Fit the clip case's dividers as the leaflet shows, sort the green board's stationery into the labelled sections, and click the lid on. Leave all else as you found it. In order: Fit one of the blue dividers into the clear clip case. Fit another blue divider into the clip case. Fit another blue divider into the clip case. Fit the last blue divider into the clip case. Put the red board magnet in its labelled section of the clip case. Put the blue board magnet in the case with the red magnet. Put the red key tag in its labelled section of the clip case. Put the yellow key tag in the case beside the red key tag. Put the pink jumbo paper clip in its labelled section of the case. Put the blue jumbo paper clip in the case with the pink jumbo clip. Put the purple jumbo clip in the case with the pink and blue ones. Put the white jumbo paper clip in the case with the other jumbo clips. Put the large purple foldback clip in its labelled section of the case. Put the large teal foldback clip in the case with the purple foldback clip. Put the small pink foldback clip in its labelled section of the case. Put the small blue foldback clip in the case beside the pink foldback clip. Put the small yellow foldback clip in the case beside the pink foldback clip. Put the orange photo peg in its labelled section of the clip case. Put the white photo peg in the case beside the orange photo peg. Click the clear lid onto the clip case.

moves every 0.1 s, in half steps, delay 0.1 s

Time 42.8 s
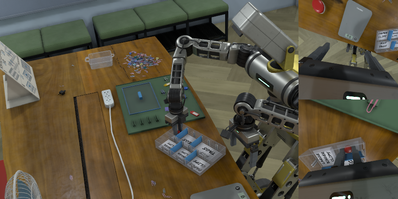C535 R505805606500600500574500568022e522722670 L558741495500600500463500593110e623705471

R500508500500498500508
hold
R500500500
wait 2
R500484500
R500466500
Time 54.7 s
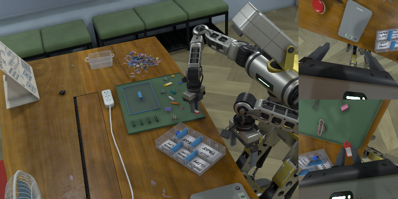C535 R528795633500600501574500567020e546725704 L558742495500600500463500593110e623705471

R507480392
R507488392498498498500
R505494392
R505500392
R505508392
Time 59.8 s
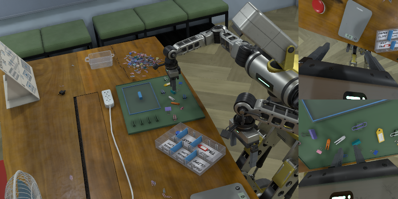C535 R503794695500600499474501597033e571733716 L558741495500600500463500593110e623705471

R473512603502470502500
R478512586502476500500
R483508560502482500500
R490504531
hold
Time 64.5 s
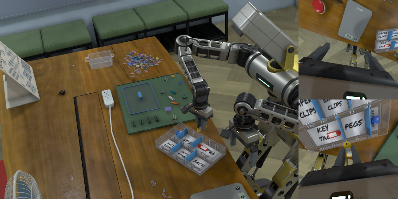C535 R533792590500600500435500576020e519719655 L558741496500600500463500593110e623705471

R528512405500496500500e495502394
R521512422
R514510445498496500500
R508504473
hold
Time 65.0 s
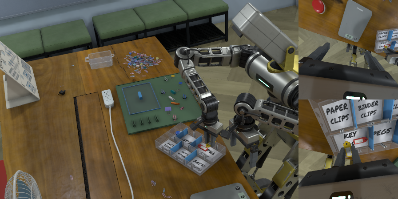C535 R539795569500600500432500573020e518720635 L558741495500600500463500593110e623705472

hold
hold
R500500500
R500504500
R498522500
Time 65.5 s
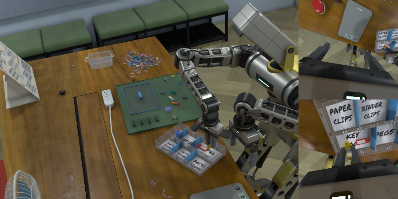C535 R540795569500600500432500573020e518720635 L558741496500600500463500593110e623705472

R498540500
R498546500
R498544500500500502500
R500532500
R500520500500500500510
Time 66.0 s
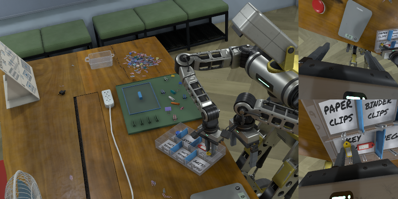C535 R539805569500600500432500573020e518726634 L558741496500600500463500593110e623705472

R500510500500500500507
hold
hold
hold
hold
R500482500
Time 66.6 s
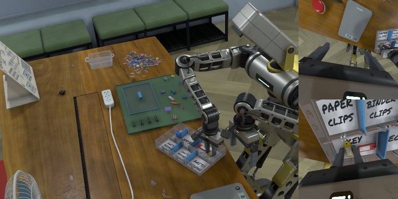C535 R539807569500600500432500573027e518727633 L558741495500600500463500593110e623705472

R500464500
R498450500
R497446508
R482458538500488500500
R464474570500476500500
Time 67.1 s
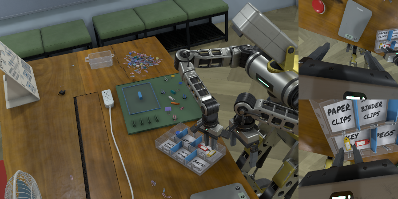C535 R538796570499600500431500572027e518722636 L558742495500600500463500593110e623705472

R457486587500470498500e503484595
R457492591502470500500
R455494589502470500500
R455496589500470500500
R455500590500470500500
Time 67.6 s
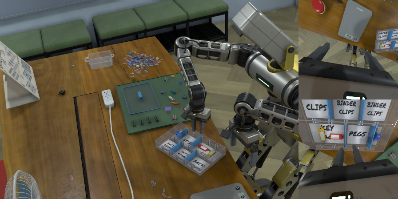C535 R526792594500600500413500550027e520719661 L558742495500600500463500593110e623705471

R455502590502470500500
R455502590502470500500
R455504590500470500500e544504575
R455508589500470500500
R455508589502470500500
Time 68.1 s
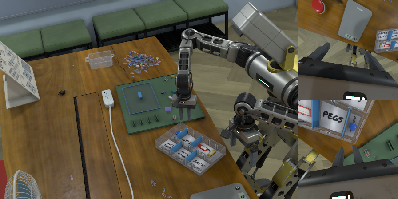C535 R514793620500600499403500524027e530721686 L558742496500600500463500593110e623705471

R457512589502470500500
R458516585500470500500
R466516568500476500500
R475512547502482500500
R486506524
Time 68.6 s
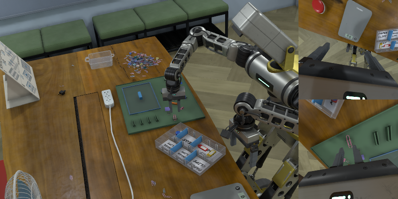C535 R502797642500600500400500497027e542725700 L558741496500600500463500593110e623705471

R497502508
hold
hold
R500520498500498500500
R500540498
R500540500
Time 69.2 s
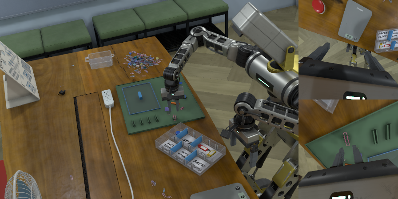C535 R502799643500600500400500495027e542726700 L558741495500600500463500593110e623705471

R500528500
R500514500
hold
hold
R500498500500500500473
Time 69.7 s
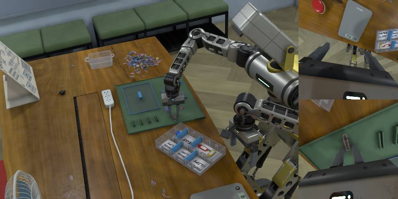C535 R502806643500600500400500495027e541727699 L558741496500600500463500593110e623705471

hold
R500500500
hold
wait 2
R500474500e505488505
R503450494e505484505
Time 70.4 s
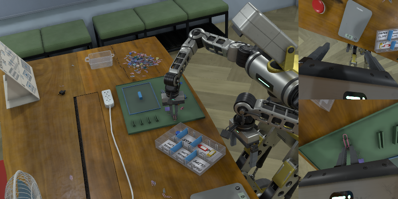C535 R502805643500600500400500495012e541727699 L558741496500600500463500593110e623705471

R511448463500512500500e490480488
R520456430500524500500
R525462409500528500500
R528470401500530500500
R529480399500530500500
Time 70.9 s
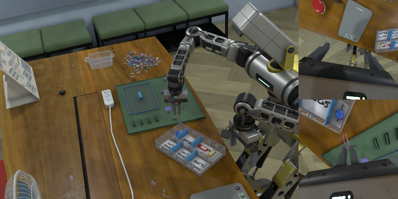C535 R507791624499600501401499515012e533721690 L558741496500600500463500593110e623705471

R529486399498530500500
R529490397498530500500e456482415
R529492397498530500500e460482409
R529496397498532500500e467488404
R529502397498532500500
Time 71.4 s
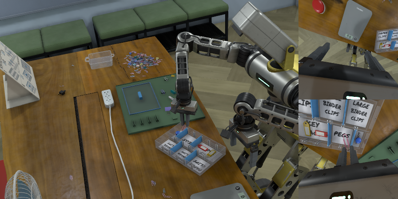C535 R515789599500600500408500540012e523717671 L558741495500600500463500593110e623705471

R529506397500530500500
R531510399500530500500
R529516399498530500500
R526520403498528500500
R521522422500524502500
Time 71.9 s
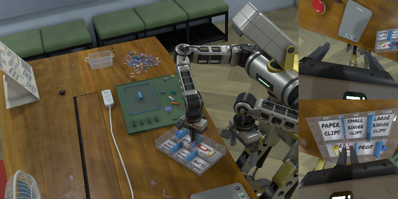C535 R523792570500600500424500565012e518718643 L558741496500600500463500593110e623705471

R516520446500518502500
R508510473498510500500
hold
R500500500
hold
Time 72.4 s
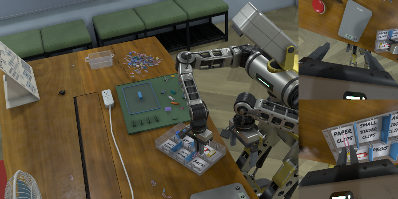C535 R526795560500600500432500573012e519721630 L558741496500600500463500593110e623705471

R498504500
R498522500
R498540500
R498546500
R498544500
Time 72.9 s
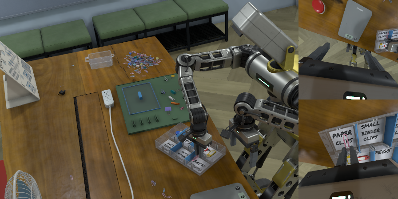C535 R525801560500600500432500573012e519724629 L558742495500600500463500593110e623705471

R500534500e501512492
R500520500500500502510
R500508500500500502507
hold
R500500500
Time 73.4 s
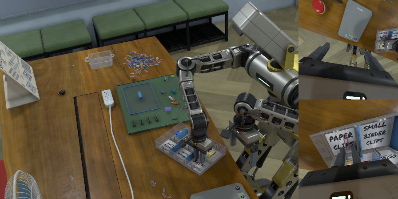C535 R525807560499600500432500573019e519727627 L558742495500600500463500593110e623705471

hold
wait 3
R500482500
R500464500
R500448500
R499444508502498500503
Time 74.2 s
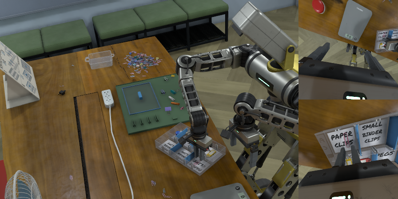C535 R525800560499600500432500573019e519723629 L558741495500600500463500593110e623705471

R497458546502490498500
R494478586500482498500
R493488606500480500500
R494492610500480500500
R494494610500478500500
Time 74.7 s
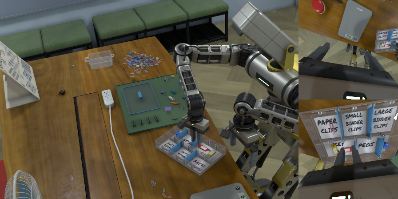C535 R524793579499600500423500564022e518719645 L558741496500600500463500593110e623705471

R492496610502478500503e521492608
R493498608502478500500e530494603
R495498608502478498503e539502607
R494500610502478498500e549508606
R492500610500478500500
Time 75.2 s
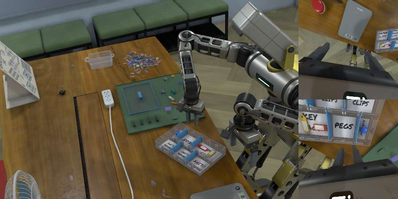C535 R522792609500600500411500546026e525718676 L558742495500600500463500593110e623705471

R493500608500478500500
R492502610502480500500
R493504608502480500500
R493504608502478500500
R494504610502478498500
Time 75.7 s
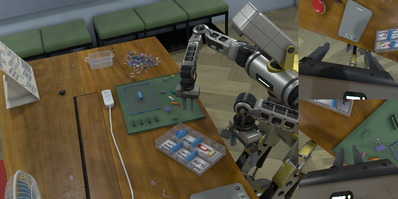C535 R521793640499600500404499527026e546725703 L558741496500600500463500593110e623705471

R492506610502478498500
R492508610502478500500
R493510608500478500500
R493512608500478500500e576530519
R493512604502480500500e563530511
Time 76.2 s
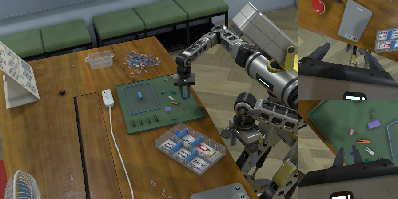C535 R519795670500600499400500507026e572733716 L558741496500600500463500593110e623705471

R496512584502482500500
R495510562502486500500
R497506532
R499502510
hold
